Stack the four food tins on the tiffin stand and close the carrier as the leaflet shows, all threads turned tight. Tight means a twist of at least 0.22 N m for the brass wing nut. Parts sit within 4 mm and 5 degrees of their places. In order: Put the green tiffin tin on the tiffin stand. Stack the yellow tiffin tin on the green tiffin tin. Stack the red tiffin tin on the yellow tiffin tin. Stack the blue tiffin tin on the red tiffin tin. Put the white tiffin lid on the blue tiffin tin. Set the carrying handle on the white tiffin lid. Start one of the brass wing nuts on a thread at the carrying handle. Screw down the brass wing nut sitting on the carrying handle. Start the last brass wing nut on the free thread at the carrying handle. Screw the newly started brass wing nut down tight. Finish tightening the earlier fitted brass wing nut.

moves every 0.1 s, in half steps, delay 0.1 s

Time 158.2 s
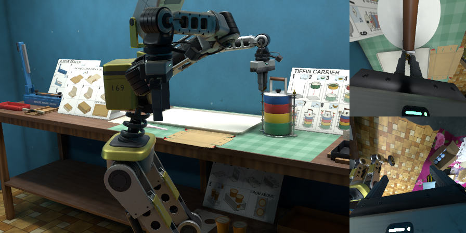C514 R490565508500600500487500401110e532520566 L595597745500600500417500444017e527550767

hold
hold
L500496502
L498478501
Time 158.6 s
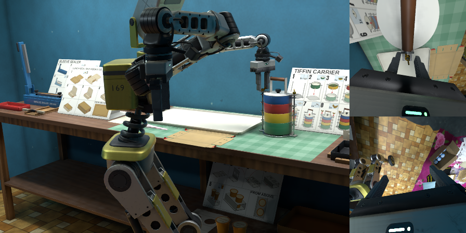C514 R490565508500600500487500401110e532520566 L595597745500600500416500445036e527550767

L494458500500496500500
L467442500500484500500
L435438498500472500500
L405450499500462500500
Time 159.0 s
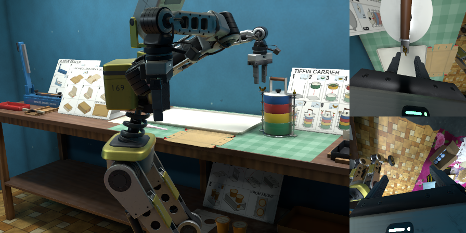C514 R490565508500600500487500401110e532520566 L591588745500600500421500439036e525548768

L388466501500456502500
L383476499500456502500
L389480499500458502500
L412484498500466502500
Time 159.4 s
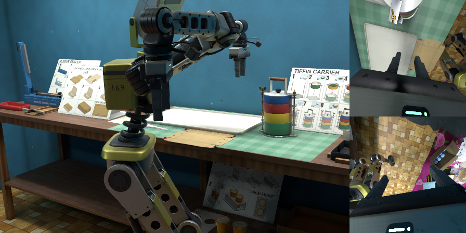C514 R490565508500600500487500401110e532520566 L567580745501600500443500418036e509550775

L440490499500476502500
L469496499500488502500
L490498498500496502500
L498500500
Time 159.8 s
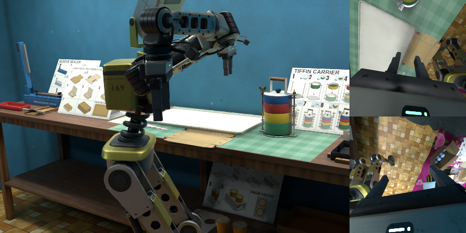C514 R490565508500600500487500401110e532520566 L557578745500600500456500410036e499553778

hold
hold
hold
hold
